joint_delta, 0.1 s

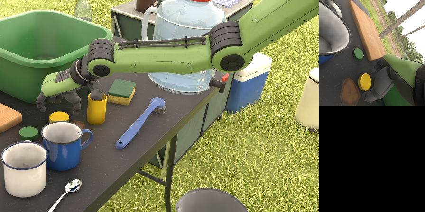R joints 23 27 55 -45 4, 567 -491 37, -10 -36 -93, 97 -26 0, 47, tips 15 5 124, 15 89 125, 6 44 75, -10 40 66. Torso joints 755. Camera 644 433 610, -31 -81 -50, -95 27 14

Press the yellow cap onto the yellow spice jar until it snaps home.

R500499489512498496t500504500i500495500m500500500r500500500
